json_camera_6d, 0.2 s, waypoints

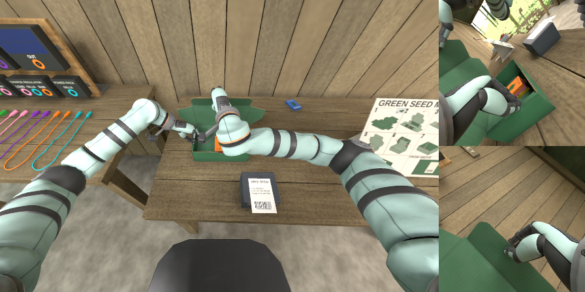R -15 -154 486, -16 -25 96, -12 -96 -27, 0, tips 14 37 103, 18 46 106, 2 44 105. L -110 -20 609, 18 58 80, -98 17 9, 0, tips 11 -35 104, 18 -38 104, 4 -44 105. Base. Head 0 44. Camera 558, 0 -61 -79
{"right": {"position": [-0.015, -0.154, 0.486], "rotation": [-0.980, 0.157, -0.124, -0.119, -0.956, -0.269], "gripper": 0.000, "thumb": [0.014, 0.037, 0.103], "index": [0.018, 0.046, 0.106], "middle": [0.002, 0.044, 0.105]}, "left": {"position": [-0.110, -0.020, 0.609], "rotation": [0.084, 0.796, -0.599, -0.981, 0.172, 0.091], "gripper": 0.000, "thumb": [0.011, -0.035, 0.104], "index": [0.018, -0.038, 0.104], "middle": [0.004, -0.044, 0.105]}, "base": [0.000, 0.000, 0.000], "head": [0.001, 0.769]}

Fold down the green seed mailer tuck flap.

{"right": {"position": [-0.016, -0.141, 0.506], "rotation": [-0.980, 0.161, -0.119, -0.105, -0.918, -0.384], "gripper": 0.000, "thumb": [0.018, 0.070, 0.081], "index": [0.015, 0.017, 0.089], "middle": [0.005, 0.031, 0.097]}, "left": {"position": [-0.110, -0.017, 0.614], "rotation": [0.083, 0.791, -0.606, -0.981, 0.171, 0.088], "gripper": 0.000, "thumb": [0.016, -0.060, 0.092], "index": [0.015, -0.024, 0.097], "middle": [0.004, -0.034, 0.100]}, "base": [0.000, 0.000, 0.000], "head": [0.001, 0.769]}
